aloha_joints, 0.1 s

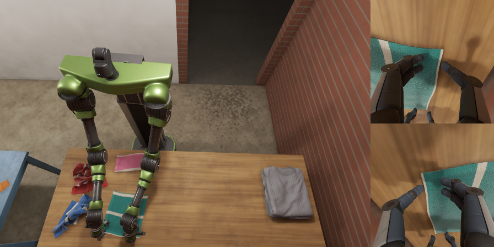R joints -12 34 56 -13 -50 -159, 727 -100 817, 2 0 -100, -100 6 -2, 35, tips 0 -26 146, 12 25 146, -12 25 146. L joints -12 34 55 -13 -50 -159, 730 108 817, 2 0 -100, 100 7 2, 34, tips 0 26 145, 12 -25 147, -12 -25 147. Torso joints 629. Base. Camera 637 420 2293, -45 -4 -89, -11 99 0
[-0.203, 0.598, 0.961, -0.235, -0.873, -2.776, 0.27, 0.000, 0.026, 0.145, 0.012, -0.025, 0.147, -0.012, -0.025, 0.147, -0.217, 0.588, 0.976, -0.233, -0.875, -2.779, 0.27, 0.000, -0.026, 0.146, 0.012, 0.025, 0.146, -0.012, 0.025, 0.146, 0.629, 0.000, 0.000, 0.000]

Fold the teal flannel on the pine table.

[-0.203, 0.620, 0.898, -0.235, -0.853, -2.770, 0.27, 0.000, 0.027, 0.145, 0.012, -0.025, 0.147, -0.012, -0.025, 0.147, -0.216, 0.620, 0.908, -0.230, -0.870, -2.778, 0.27, 0.000, -0.027, 0.145, 0.012, 0.025, 0.146, -0.012, 0.025, 0.146, 0.629, 0.000, 0.000, 0.000]
